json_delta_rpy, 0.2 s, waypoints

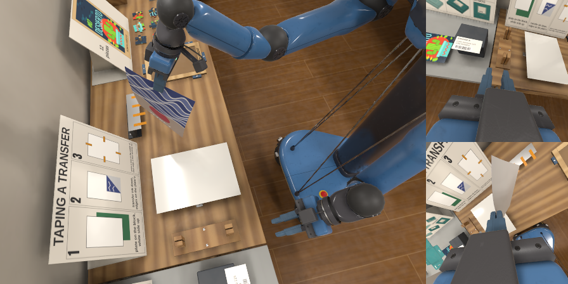R 764 -70 354, 38 1 -93, -41 -89 -18, 2. L 528 330 159, 81 0 -59, 0 -100 0, 24. Base. Camera 688 407 883, -5 -46 -89, -98 21 -6

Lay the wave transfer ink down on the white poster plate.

{"right": {"position": {"x": -1.5, "y": 21.1, "z": 2.0}, "rotation": {"roll": -7.3, "pitch": 1.6, "yaw": 17.4}, "grip": 0.00}, "left": {"position": {"x": 0.1, "y": -0.5, "z": 0.3}, "rotation": {"roll": 0.5, "pitch": -0.1, "yaw": -0.2}}, "base": {"forward": 0.0, "left": 0.1, "turn_left": 0.0}}
